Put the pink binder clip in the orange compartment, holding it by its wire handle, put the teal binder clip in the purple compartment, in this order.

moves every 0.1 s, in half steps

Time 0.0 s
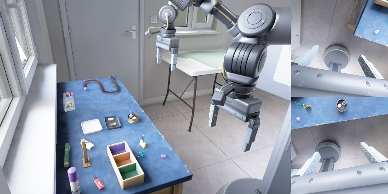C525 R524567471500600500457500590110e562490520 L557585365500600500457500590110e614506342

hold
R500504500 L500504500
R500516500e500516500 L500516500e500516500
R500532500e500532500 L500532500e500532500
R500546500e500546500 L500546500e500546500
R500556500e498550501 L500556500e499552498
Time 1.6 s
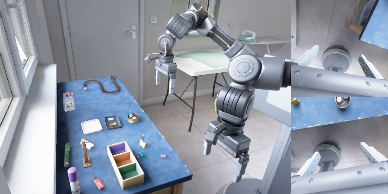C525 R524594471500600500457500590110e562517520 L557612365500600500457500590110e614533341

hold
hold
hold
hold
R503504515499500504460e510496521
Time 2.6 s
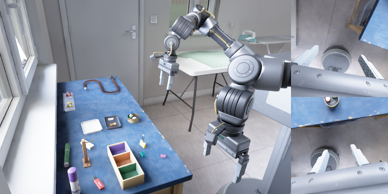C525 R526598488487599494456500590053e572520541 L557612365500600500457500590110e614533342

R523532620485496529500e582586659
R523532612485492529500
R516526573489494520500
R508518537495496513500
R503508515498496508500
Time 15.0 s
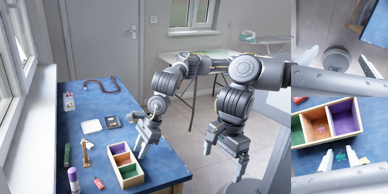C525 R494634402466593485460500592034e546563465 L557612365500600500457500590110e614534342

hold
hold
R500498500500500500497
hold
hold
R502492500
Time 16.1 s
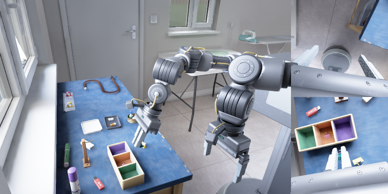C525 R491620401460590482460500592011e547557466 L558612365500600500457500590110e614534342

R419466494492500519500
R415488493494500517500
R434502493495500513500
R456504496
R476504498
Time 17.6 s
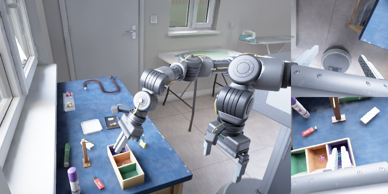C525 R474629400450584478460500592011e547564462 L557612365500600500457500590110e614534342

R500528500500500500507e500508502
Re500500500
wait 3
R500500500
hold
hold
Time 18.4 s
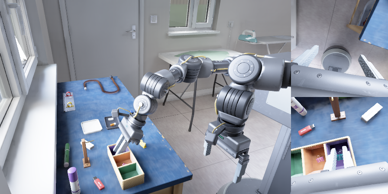C525 R474631400450584478460500592018e547566462 L557612365500600500457500590110e614534342

R500484500
R500462500500500500532
R502430500
R509408504500500498500
R533404518504500491500
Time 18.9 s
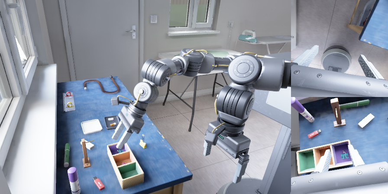C525 R475617401451584478460500592050e548559462 L557612365500600500457500590110e614534342

R558414534508500485500
R573436548508500483500e496436551
R577456551508500483500e500434560
R564472544506500485500e503444548
R543484528e503460530
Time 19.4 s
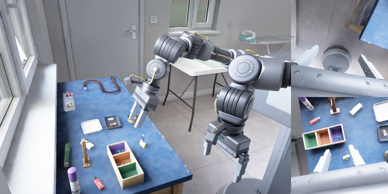C525 R491603411462591483460500591050e548543473 L558612365500600500457500590110e614534342

R522494513
hold
R500502500500500498500
hold
hold
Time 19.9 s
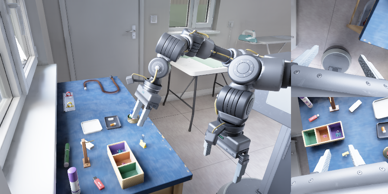C525 R493603412463591483460500591050e549541476 L557612365500600500457500590110e614534342

R502500500
hold
hold
hold
hold
hold
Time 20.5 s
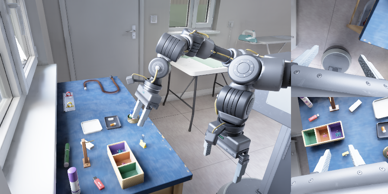C525 R493603412463591483460500591050e549541476 L557612365500600500457500590110e614534342

hold
hold
hold
hold
hold
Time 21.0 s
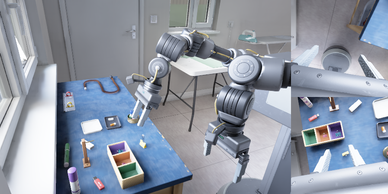C525 R493603412463591483460500591050e549541476 L557612365500600500457500590110e614534342

done
